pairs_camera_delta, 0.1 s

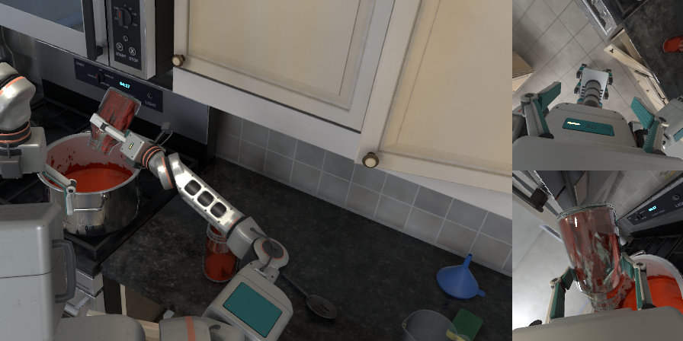R -406 -127 1532, -73 -49 48, 45 20 87, 95. L -437 82 1056, -10 79 60, 98 -3 20, 144. Camera 2115, 10 -79 -60

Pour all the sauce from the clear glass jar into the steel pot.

R: position x=-2 y=+1 z=-5 rotation rx=+2.7 ry=+1.5 rz=-1.4 grip=-20 | L: position x=+0 y=+0 z=-1
